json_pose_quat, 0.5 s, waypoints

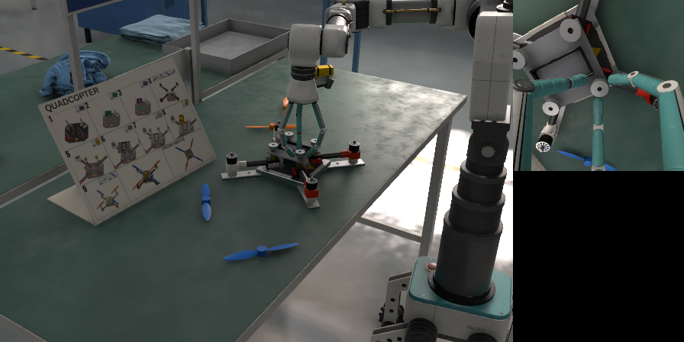R 456 237 89, 1 0 -100, -39 92 0, 31, tips 0 -22 199, 19 11 199, -19 11 199. Base. Camera 52 1594 817, 32 -81 -49, -93 -36 0
{"arm": {"position": [0.456, 0.237, 0.089], "rotation": [0.003, -0.198, 0.980, -0.001], "gripper": 0.031, "thumb": [0.000, -0.022, 0.199], "index": [0.019, 0.011, 0.199], "middle": [-0.019, 0.011, 0.199]}, "base": [0.000, 0.000, 0.000]}

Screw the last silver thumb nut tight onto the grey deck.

{"arm": {"position": [0.455, 0.237, 0.089], "rotation": [-0.001, -0.744, 0.668, 0.000], "thumb": [0.000, -0.021, 0.199], "middle": [-0.019, 0.010, 0.199]}}
